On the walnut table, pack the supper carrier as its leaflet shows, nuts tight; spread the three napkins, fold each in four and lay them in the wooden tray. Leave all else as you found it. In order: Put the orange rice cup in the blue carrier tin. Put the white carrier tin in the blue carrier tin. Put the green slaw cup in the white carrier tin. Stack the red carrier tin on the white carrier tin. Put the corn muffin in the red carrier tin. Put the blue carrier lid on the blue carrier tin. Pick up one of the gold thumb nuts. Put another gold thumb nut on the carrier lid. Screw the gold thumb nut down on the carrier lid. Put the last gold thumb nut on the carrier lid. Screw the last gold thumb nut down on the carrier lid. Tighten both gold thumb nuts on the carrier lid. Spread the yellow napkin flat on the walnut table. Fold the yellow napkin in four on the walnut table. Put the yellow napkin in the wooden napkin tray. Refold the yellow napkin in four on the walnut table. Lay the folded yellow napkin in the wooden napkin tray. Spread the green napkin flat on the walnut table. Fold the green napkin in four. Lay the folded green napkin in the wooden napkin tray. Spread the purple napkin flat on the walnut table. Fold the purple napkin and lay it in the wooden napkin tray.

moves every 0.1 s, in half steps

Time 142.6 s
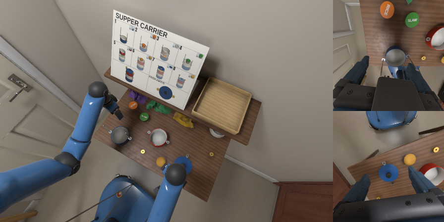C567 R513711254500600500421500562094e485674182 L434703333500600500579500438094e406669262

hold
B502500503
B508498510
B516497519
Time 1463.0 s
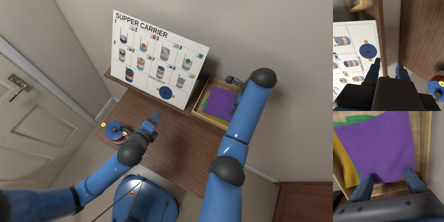C567 R583666328504600507546492589075e548626254 L491666312527559576452577457041e418673231

R501484498503500499500
R501484498504500497500
R498484499504500497500
R498484499
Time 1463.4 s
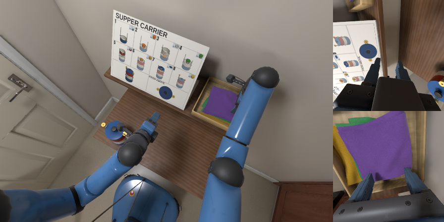C567 R583662328505599510546489588075e548627253 L491666312527559576452577457041e418673231

R500488500503500499500
R500492500
hold
hold
hold
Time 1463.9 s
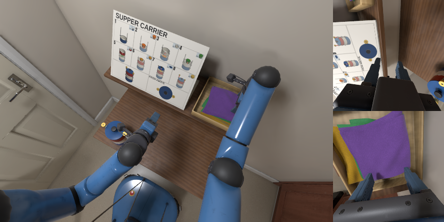C567 R583661328505599511546488588075e548627253 L491666312527559576452577457041e418673231

R497496496503500499500
R494494493
R491490487507500499500
R486484482512500499500
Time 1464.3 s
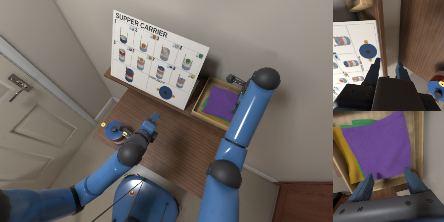C567 R582660327506599514545485588075e547631251 L491666312527559576452577457041e418673231

R484482477512498497500
R483480474514498498500
R481480474514498498500
R481478474514498498500
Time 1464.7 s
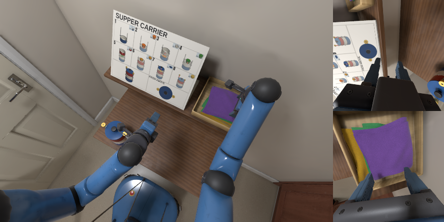C567 R579656322508597525544474586075e545640245 L491666312527559576452577457041e418673231

R479478475514498498500
R479478475516500499500
R479480475516500499500
R481482474514498498500
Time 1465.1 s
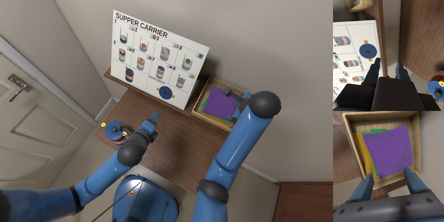C567 R574651316509593537543463583075e542647239 L491666312527559576452577457041e418673231

R481484474514498498500
R480488473514498498500
R478494472513498495500
R477496474513498495500
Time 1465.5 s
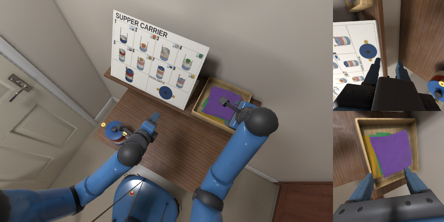C567 R570648310511588547540453579075e539654232 L491666312527559576452577457041e418673231

R477496474515498496500
R477494474515498496500
R478496472513498495500
R478496472513498495500
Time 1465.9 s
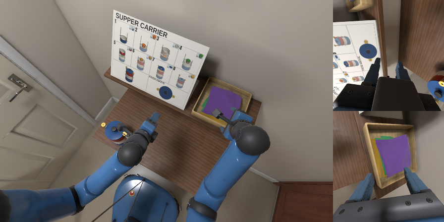C567 R565647305513582555538444574075e535660224 L491666312527559576452577457041e418673231

R477496474515496496500
R477494474515496496500
R478496472515498496500
R478496472515498496500
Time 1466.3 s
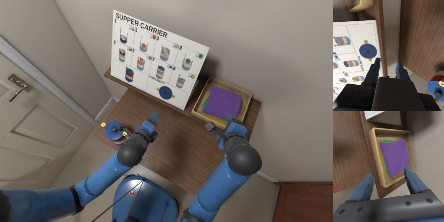C567 R560646298515574566534434567075e530665214 L491666312527559576452577457041e418673231

R478496472513498495500
R477494474513498495500
R478496476512498497500
R483498479512498499500
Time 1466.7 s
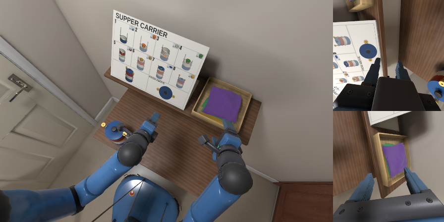C567 R555645292516566573531426560075e525669204 L491666312527559576452577457041e418673231

R490498484508500497500
R493498490505500498500
hold
hold
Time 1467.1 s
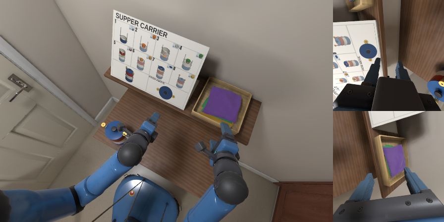C567 R553645290516563576530423557075e523671200 L491666311527559576452577457041e418673231

hold
hold
hold
hold
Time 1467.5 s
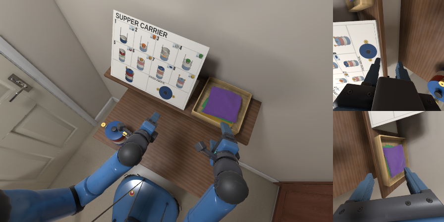C567 R553645290516563576530423557075e523671200 L491666312527559576452577457041e418673231

hold
hold
hold
hold
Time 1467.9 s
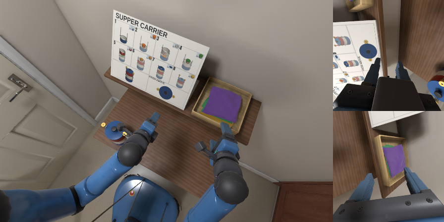C567 R553645290516563576530423557075e523671200 L491666312527559576452577457041e418673231

done
